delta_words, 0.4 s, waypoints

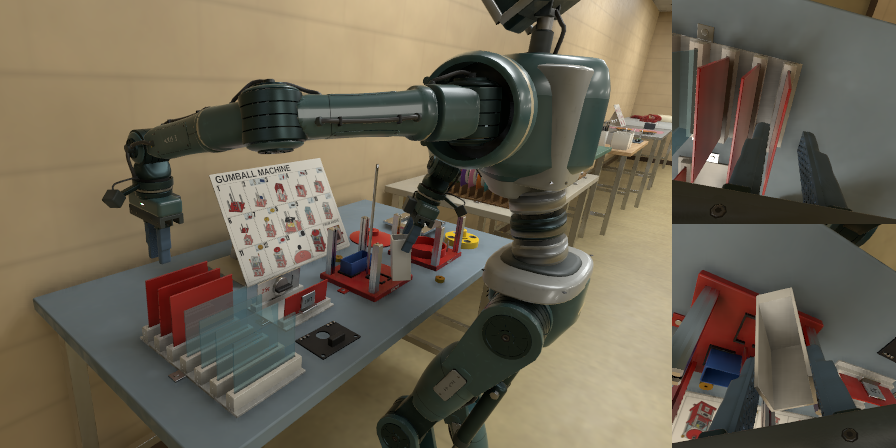R 197 394 1010, -33 95 1, 0 1 -100, 40. L -319 354 776, 0 100 1, -77 -1 64, 26. Base. Camera 1255, 2 33 94, 100 -6 0

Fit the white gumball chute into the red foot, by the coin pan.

R left 3 away 6 tipaway 1 cw 30 tipleft 4 close 10 L away 1 tipaway 0 B499500500
